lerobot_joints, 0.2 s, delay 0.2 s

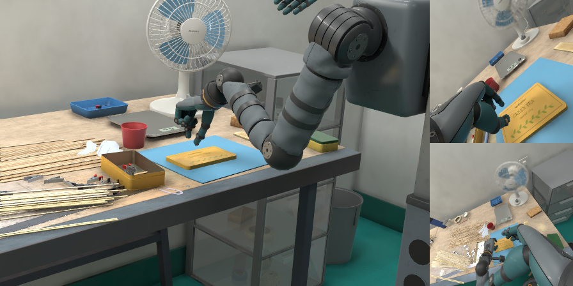R joints 84 47 -38 122 -94 93 -59, 406 -60 428, 6 84 -55, 84 -33 -42, 96, tips 15 -12 123, 21 106 124, 4 106 125, -13 107 122, -28 104 102. L joints 19 2 -15 97 -4 -67 10, 541 102 69, 20 2 -98, -98 9 -20, 10, tips 15 -29 124, 15 -64 126, 7 -44 74, -10 -40 66, -22 -39 60. Torso joints 720. Camera -729 1229 584, 69 -66 -30, -67 -74 6
{"right_j1.pos": 83.5, "right_j2.pos": 47.5, "right_j3.pos": -38.0, "right_j4.pos": 122.2, "right_j5.pos": -93.6, "right_j6.pos": 93.0, "right_j7.pos": -59.0, "right_grip.pos": 100, "right_thumb_x.pos": 14.9, "right_thumb_y.pos": -12.0, "right_thumb_z.pos": 123.1, "right_index_x.pos": 21.1, "right_index_y.pos": 105.6, "right_index_z.pos": 124.2, "right_middle_x.pos": 3.9, "right_middle_y.pos": 106.3, "right_middle_z.pos": 125.3, "right_ring_x.pos": -12.5, "right_ring_y.pos": 106.7, "right_ring_z.pos": 121.6, "right_little_x.pos": -28.2, "right_little_y.pos": 104.3, "right_little_z.pos": 102.2, "left_j1.pos": 19.1, "left_j2.pos": 1.8, "left_j3.pos": -14.8, "left_j4.pos": 96.7, "left_j5.pos": -3.7, "left_j6.pos": -67.1, "left_j7.pos": 10.2, "left_grip.pos": 10, "left_thumb_x.pos": 15.1, "left_thumb_y.pos": -29.4, "left_thumb_z.pos": 124.5, "left_index_x.pos": 15.0, "left_index_y.pos": -64.2, "left_index_z.pos": 125.5, "left_middle_x.pos": 6.7, "left_middle_y.pos": -43.6, "left_middle_z.pos": 73.9, "left_ring_x.pos": -10.2, "left_ring_y.pos": -40.0, "left_ring_z.pos": 65.9, "left_little_x.pos": -21.7, "left_little_y.pos": -38.6, "left_little_z.pos": 59.6, "t1.pos": 720.2}

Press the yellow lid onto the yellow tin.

{"right_j1.pos": 83.5, "right_j2.pos": 47.5, "right_j3.pos": -38.0, "right_j4.pos": 122.2, "right_j5.pos": -93.5, "right_j6.pos": 93.0, "right_j7.pos": -59.0, "right_grip.pos": 100, "right_thumb_x.pos": 14.9, "right_thumb_y.pos": -12.0, "right_thumb_z.pos": 123.1, "right_index_x.pos": 21.1, "right_index_y.pos": 105.6, "right_index_z.pos": 124.3, "right_middle_x.pos": 3.9, "right_middle_y.pos": 106.3, "right_middle_z.pos": 125.3, "right_ring_x.pos": -12.6, "right_ring_y.pos": 106.7, "right_ring_z.pos": 121.6, "right_little_x.pos": -28.2, "right_little_y.pos": 104.3, "right_little_z.pos": 102.2, "left_j1.pos": 28.2, "left_j2.pos": 0.1, "left_j3.pos": -21.0, "left_j4.pos": 86.8, "left_j5.pos": -3.6, "left_j6.pos": -77.3, "left_j7.pos": 20.9, "left_grip.pos": 10, "left_thumb_x.pos": 15.2, "left_thumb_y.pos": -29.5, "left_thumb_z.pos": 124.5, "left_index_x.pos": 14.7, "left_index_y.pos": -64.6, "left_index_z.pos": 125.4, "left_middle_x.pos": 6.6, "left_middle_y.pos": -43.5, "left_middle_z.pos": 73.9, "left_ring_x.pos": -10.2, "left_ring_y.pos": -39.9, "left_ring_z.pos": 65.5, "left_little_x.pos": -21.4, "left_little_y.pos": -38.6, "left_little_z.pos": 59.7, "t1.pos": 720.4}
